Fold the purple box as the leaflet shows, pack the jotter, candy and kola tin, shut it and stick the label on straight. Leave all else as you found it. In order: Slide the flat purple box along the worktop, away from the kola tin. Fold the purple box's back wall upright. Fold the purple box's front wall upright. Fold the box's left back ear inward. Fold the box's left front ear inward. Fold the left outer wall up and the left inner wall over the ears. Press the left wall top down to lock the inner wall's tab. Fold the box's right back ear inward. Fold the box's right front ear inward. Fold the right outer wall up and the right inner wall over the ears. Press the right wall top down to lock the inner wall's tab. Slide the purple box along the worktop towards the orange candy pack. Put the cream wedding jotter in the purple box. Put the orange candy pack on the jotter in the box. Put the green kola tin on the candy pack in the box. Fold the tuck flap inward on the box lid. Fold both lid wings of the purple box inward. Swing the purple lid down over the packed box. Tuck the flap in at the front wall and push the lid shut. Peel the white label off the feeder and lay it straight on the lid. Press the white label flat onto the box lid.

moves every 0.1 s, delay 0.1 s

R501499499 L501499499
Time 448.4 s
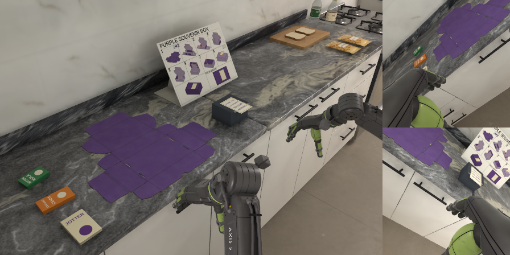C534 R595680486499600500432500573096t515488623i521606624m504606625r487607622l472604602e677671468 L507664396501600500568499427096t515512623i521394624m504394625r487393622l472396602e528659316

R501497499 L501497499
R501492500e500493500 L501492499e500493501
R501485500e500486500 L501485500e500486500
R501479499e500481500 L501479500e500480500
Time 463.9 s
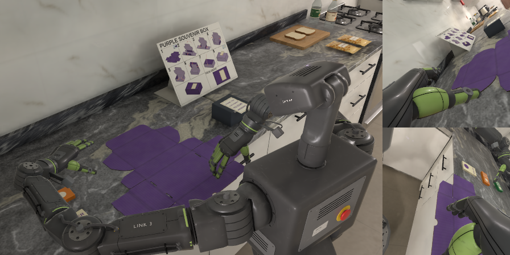C534 R532685463500600500410500456096t515488623i521606624m504606625r487607622l472604602e609658522 L410689469517585549472552419067t579448605i525366607m504366618r485374614l468391599e443660373

Lm500491492r499490491
Lt490493497i500499499m500494494r499496495
Li500497496r500498498l499498497
Rt517509502i501507497m500504500r500501500 Lt498499500i500497496l499498497
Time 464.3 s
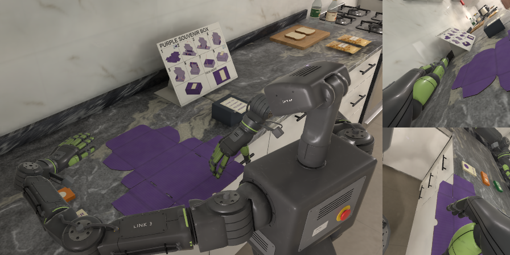C534 R532685463500600500410500456096t515488623i521606624m504606625r487607622l472604602e609658522 L410689469517585549472552419028t558397575i526359601m504348604r483356599l461379588e443660373

Rt548539497i502520490m500517497r499508497l499502499 Li500499499
Rt559569480i504529482m501530490r498521491l496506496 Lt500499499
Rt538588460i505531476m501537481r497526486l492512490 Lt501500499r500500499
Rt496581454m501525485r496526482l491514488 Li500499498
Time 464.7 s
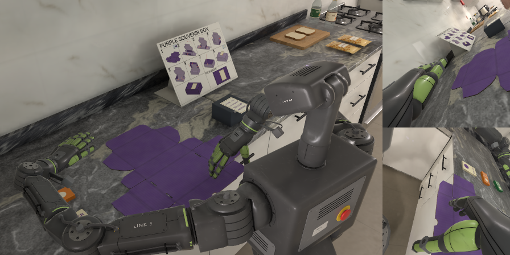C534 R532685463500600500410500456087t562522620i523623616m504623622r487616618l471606601e609658522 L410689469517585549472552419029t556397575i526358599m504347602r483355598l460380588e443660373

Rt478551470i502509490m500513490r497516486l492513487 Lr500500499
Rm500507494r498509491 Lt499500500
Rt490507497i500503497m500505495r499505495 Li500500499r500500501
R502502500l499502497 L502500500
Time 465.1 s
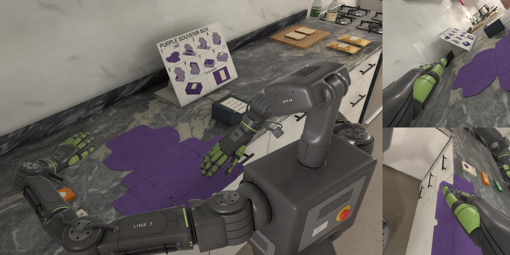C534 R532685463500600500410500456029t560601576i526641601m504650606r483642600l461620589e609658522 L410689469517585549472552419028t556396574i526360601m504347602r482355597l460380588e443660373

R502517500 L501509500i500499499
R501533499500501500500i500501498 L501519500i501496495
R501541499t500501499 L501524501r500500499e501516505
R501541499e508523496 L502524501e501519505
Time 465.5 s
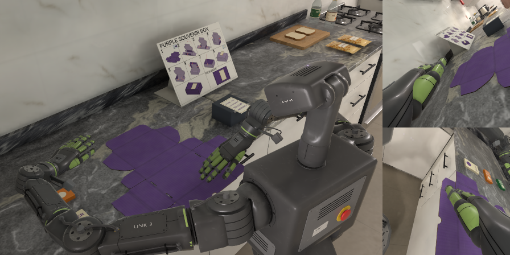C534 R532693463500600500410500457029t556603575i526642599m504653602r482645597l461620589e610663522 L410693469517585549472552419028t556396574i526360602m504347602r482355598l460380588e443661374

R501536499t501500499i500501499 L502525501500501500500i500497496r500500499e503518507
R501529499t497501500i500501499 L501523500e503516508
R502524499t497501500i500501498 L502525501e503517508
R502518499t501500500i501502497 L501524501e504517508
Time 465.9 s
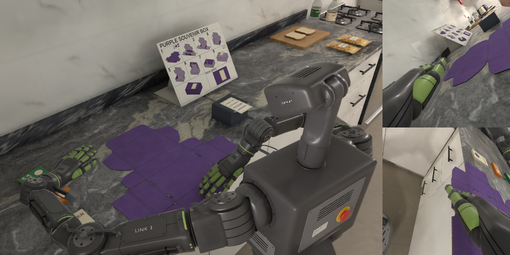C534 R532709463501600500410501457028t556604574i526641600m504653602r482645597l461620589e613672520 L410704470518585549472552420028t556396574i526360601m504347602r482355597l460379588e444669376

R502516500t501500500 L501519501
R501515500 L501513500
R501513500t501500500i500501499 L502506500
R501509499r500500499 L502501500
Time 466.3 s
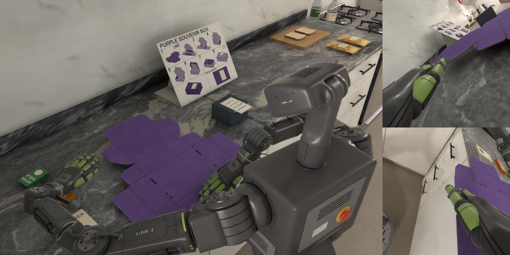C534 R532716463500600500410500457029t556604574i527643597m504654601r482645597l461620589e615677518 L410713470518585549472552420028t556396574i526360601m504347602r482355597l460379588e446674379

R501505499t499500500r501499501 Ll500498497
R502501500500500500500
R502500500t499500500
hold
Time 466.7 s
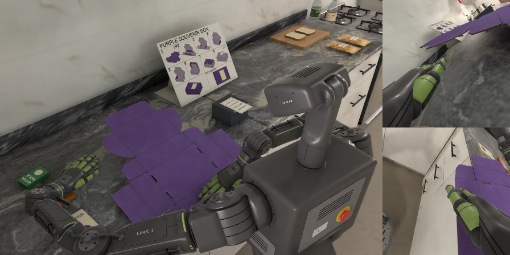C534 R532719463500600500410500457029t555604574i527644597m504653602r482646596l461620589e616678518 L410714470518585549472552420028t556396574i526360601m504347602r482355597l461379588e446675379

Rr500498503
Rr500497503
Rr500498502
Rr500497503
